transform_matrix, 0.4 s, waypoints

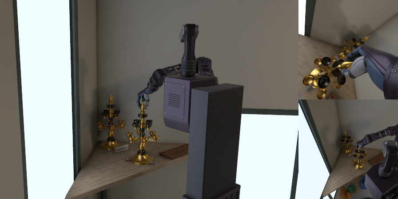R 458 -122 313, -1 0 -100, 98 21 -1, 22, tips 13 23 104, 20 58 105, 5 58 105, -8 33 50, -18 34 44. Base. Camera -804 1033 704, 71 -68 -20, -69 -73 2
matrix: -0.209 0.978 -0.010 0.458 0.978 0.209 -0.004 -0.122 -0.001 -0.010 -1.000 0.313; gripper: 0.022; thumb: 0.013 0.023 0.104; index: 0.020 0.058 0.105; middle: 0.005 0.058 0.105; ring: -0.008 0.033 0.050; little: -0.018 0.034 0.044
base: 0.000 0.000 0.000

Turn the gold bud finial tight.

matrix: 0.650 0.760 0.001 0.458 0.760 -0.650 -0.002 -0.122 -0.001 0.003 -1.000 0.313; gripper: 0.008; thumb: 0.014 0.034 0.101; index: 0.019 0.050 0.104; middle: 0.005 0.050 0.103; ring: -0.008 0.034 0.048; little: -0.018 0.035 0.043
